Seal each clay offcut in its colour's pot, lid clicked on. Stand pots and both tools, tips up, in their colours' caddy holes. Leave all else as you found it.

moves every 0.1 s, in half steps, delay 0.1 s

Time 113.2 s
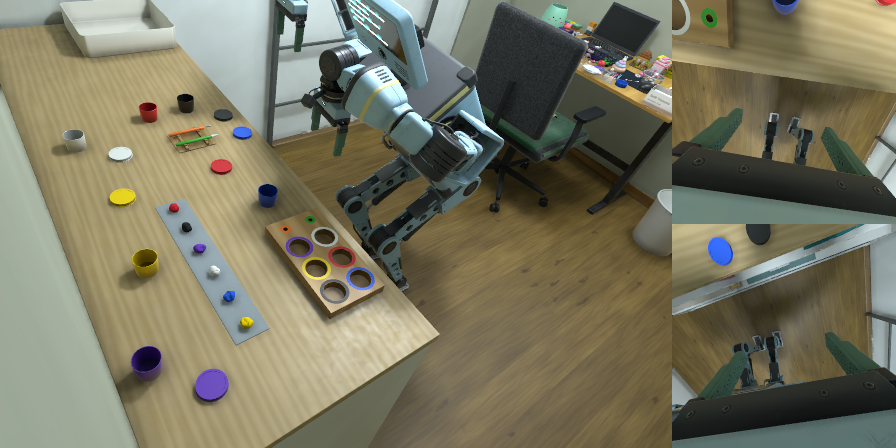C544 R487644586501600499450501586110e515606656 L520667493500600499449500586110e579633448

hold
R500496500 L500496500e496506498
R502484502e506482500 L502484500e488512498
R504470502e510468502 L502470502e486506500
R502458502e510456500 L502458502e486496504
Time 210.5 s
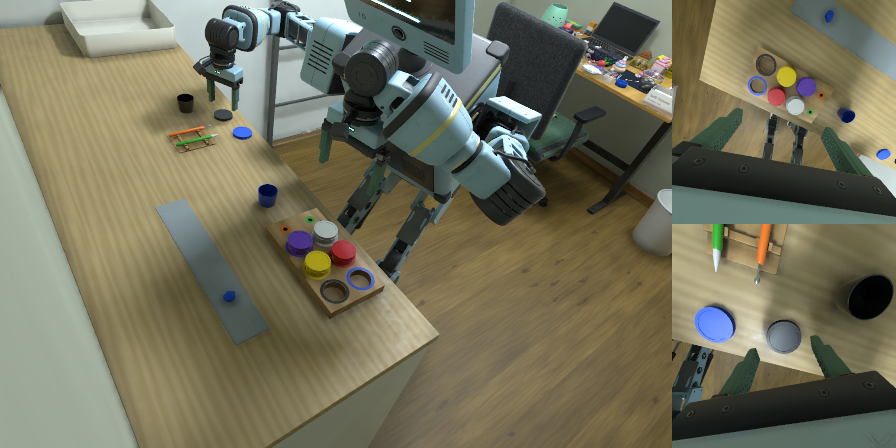C544 R443689557500600500409500541072e481641623 L527631415500600500424500564110e593610395

R500544500
R500536500
R500524500
R500512500
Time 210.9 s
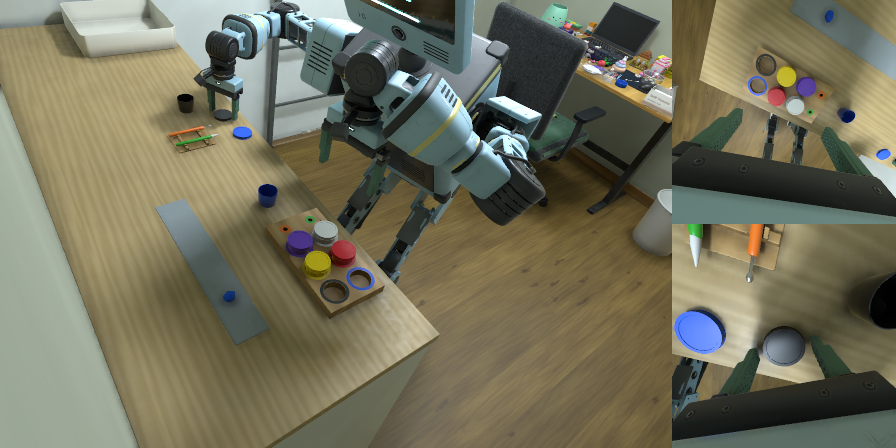C544 R443697557500600500409500541072e481642623 L527631415500600500424500564110e593610395

hold
hold
R500500500500500500472
hold
hold
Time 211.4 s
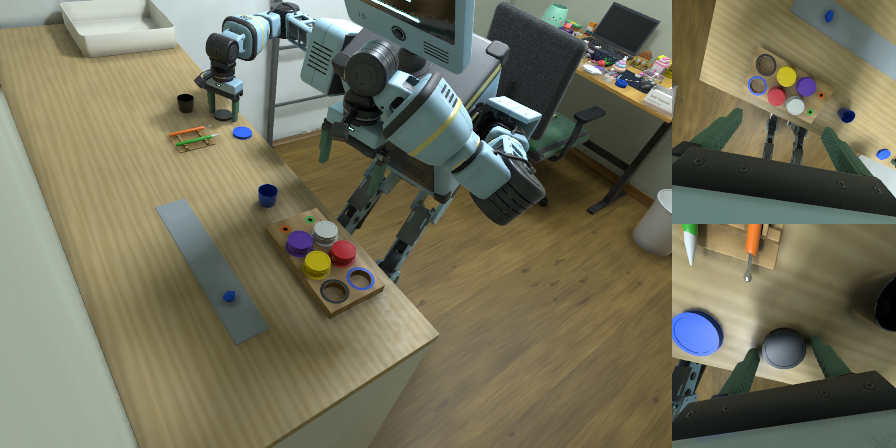C544 R443698557500600500409500541067e481642623 L527631415500600500424500564110e593610395

hold
hold
hold
R498478500500502500500e498492500
R494454500500504500500
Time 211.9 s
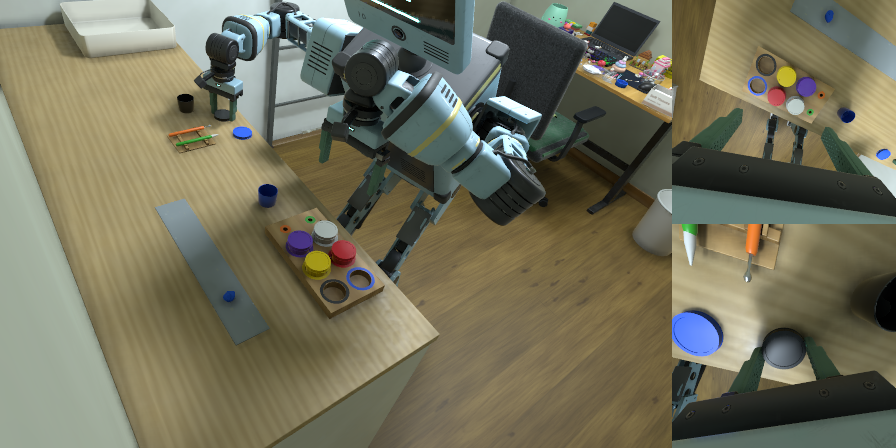C544 R443698557500600500409500542056e481642623 L527631415500600500424500564110e593610395

R476434500500514500500
R450424498500524500500
R424436498500530500500
R406458498500532500500
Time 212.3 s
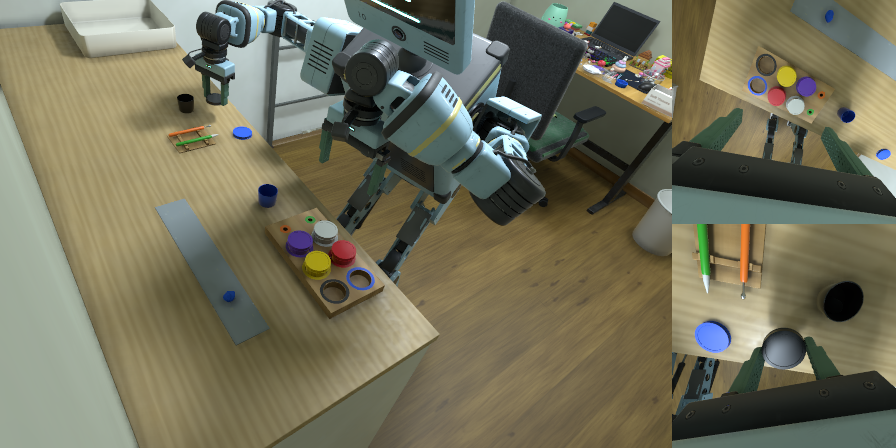C544 R435683557500600500415500553056e478641621 L527631415500600500424500564110e593611395

R400478498500530500500
R406490498502524500500
R430498500502516502500
R456500500
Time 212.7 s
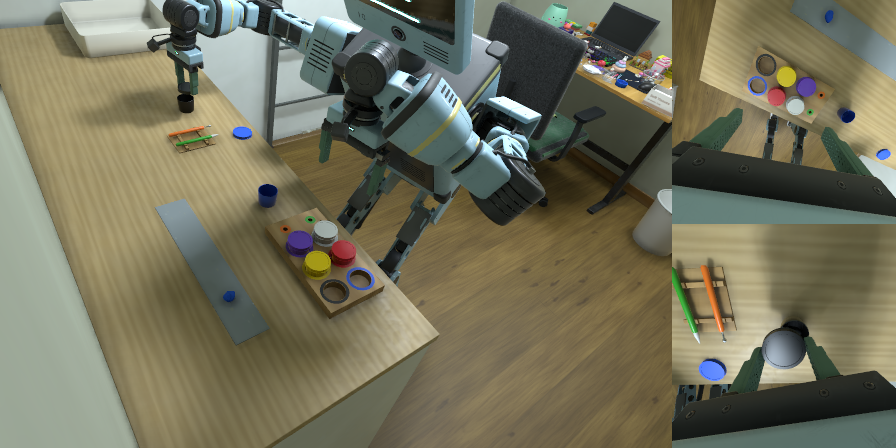C544 R415679556501600500428501569056e467637613 L527631415500600500424500564110e593611395

R480502500
R494502500
hold
hold
R508518508
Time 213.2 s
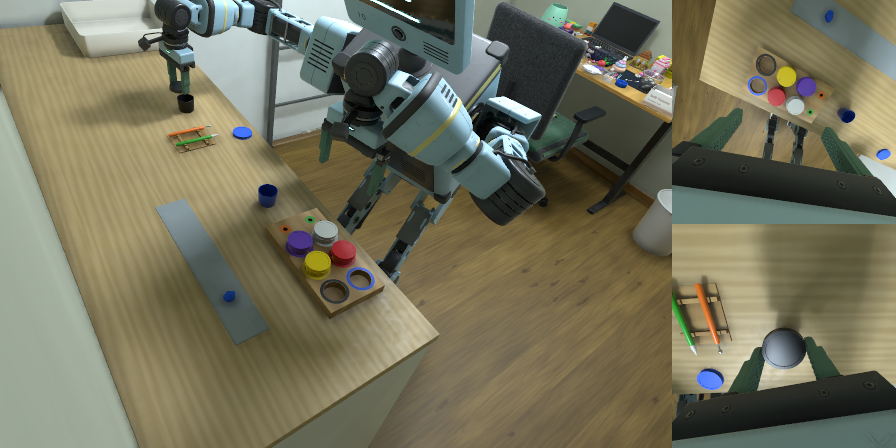C544 R411679556500600500429500570056e464636610 L527631415500600500424500564110e593611395

R514536514
R514542514
R510538510
R506534506
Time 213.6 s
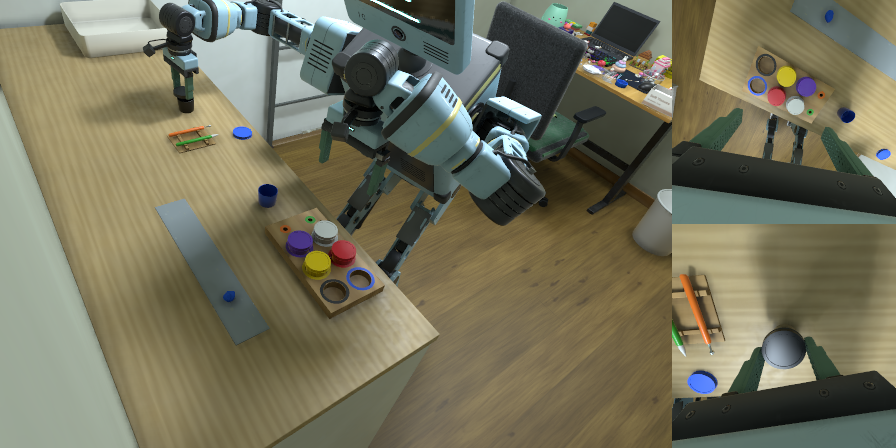C544 R413686559500600501429500570056e467638613 L527631415500600500424500564110e593611395

R502528502e504494506
R500524500
R498524502
R498524500
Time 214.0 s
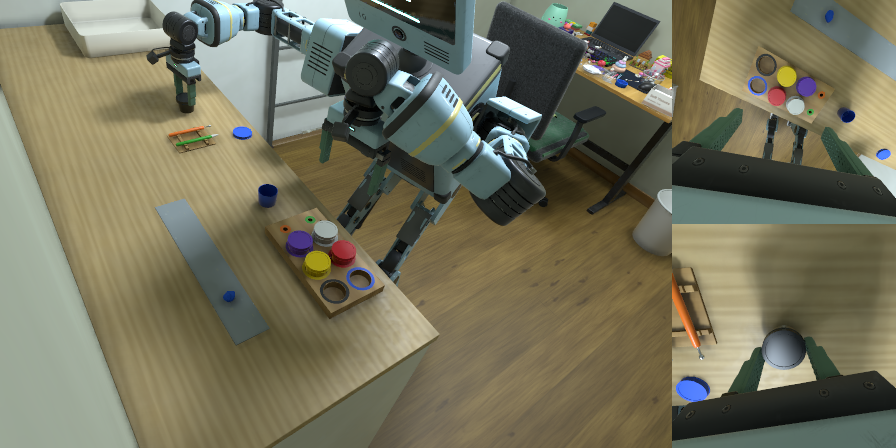C544 R414690559499600500429499570056e468637614 L527631415500600500424500564110e593610395

hold
hold
hold
R498496502
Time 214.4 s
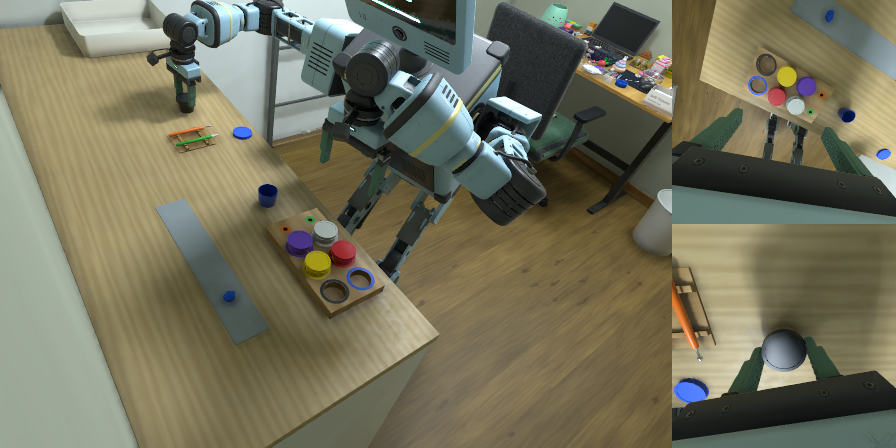C544 R414691559499600500428499570056e468637614 L527631415500600500424500564110e593611395

R500472500
R504436492498498500500
R512412480500494500500
R522414458500490500500
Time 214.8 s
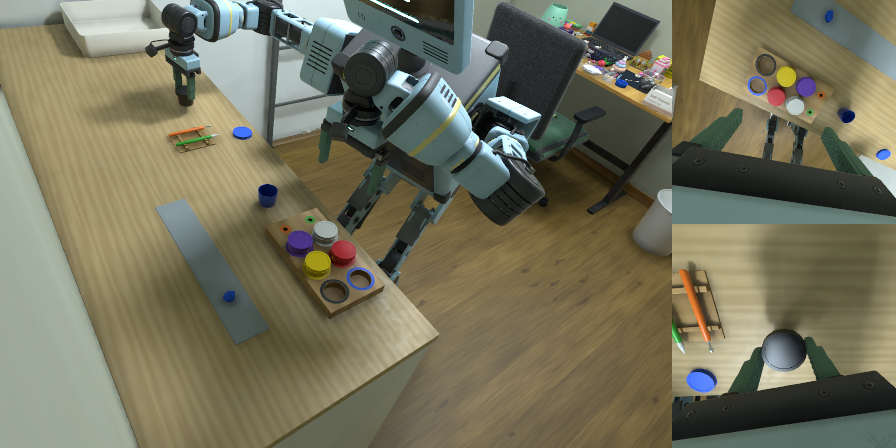C544 R414682558500600500428500569056e467637613 L527631415500600500424500564110e593611395

R530432436500488500500
R538454420500488498500
R544472412500488498500
R548486406500488500500
